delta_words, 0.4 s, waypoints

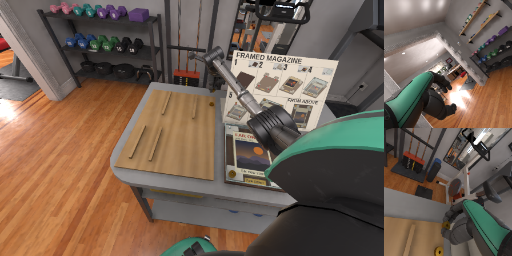R 132 431 676, 0 100 0, 50 0 86, 14, tips 15 32 124, 23 59 125, 6 62 125, -10 43 56, -22 42 51. L -528 286 134, -47 74 48, 44 67 -60, 34, tips 15 -23 125, 24 -71 125, 7 -72 125, -10 -40 66, -22 -39 60. Base. Head -34 41. Camera 1299, 5 73 68, 100 -7 0

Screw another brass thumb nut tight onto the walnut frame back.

R left 8 up 8 near 11 tipaway 3 ccw 4 tipleft 1 close 14t500510497i499496499m500494497r500500500l501499501 L right 0 open 1t500500500i500500500l500500500 B500500500 E500500
